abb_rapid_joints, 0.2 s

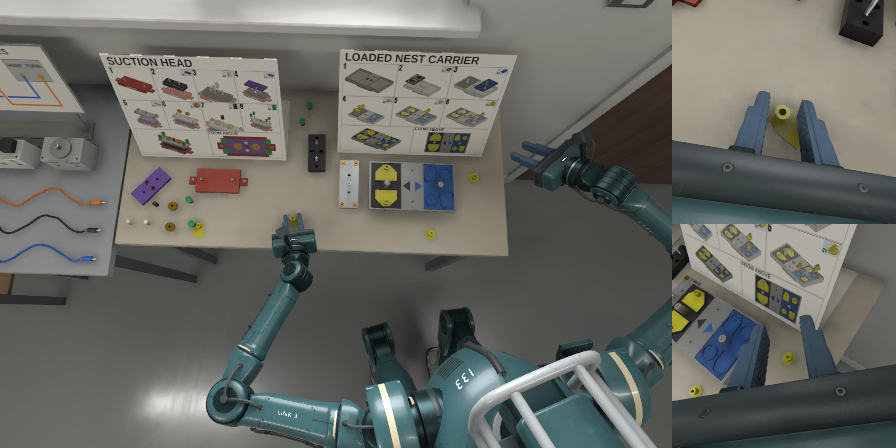R joints 96 65 -83 108 -97 50 17, 566 -231 215, 69 40 -61, 51 -86 0, 30. L joints 66 73 -85 111 -155 39 67, 558 341 21, 82 -4 -57, -5 -100 -1, 27. Torso joints 265. Base. Camera 291 276 1095, 21 -4 -98, -20 -98 0
T_ROB_R: MoveAbsJ [96.3,65.2,-82.7,108.0,-97.1,50.5,16.9], vmax, fine, tool0;
T_ROB_R: g_MoveTo 29.8;
T_ROB_L: MoveAbsJ [66.4,72.8,-85.4,111.1,-154.8,39.3,67.2], vmax, fine, tool0;
T_ROB_L: g_MoveTo 27.0;
Set_torso [265.3];
Set_base [0.0,0.0,0.0];

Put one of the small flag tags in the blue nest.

T_ROB_L: g_MoveTo 1.8;
Set_base [-0.1,0.1,0.0];
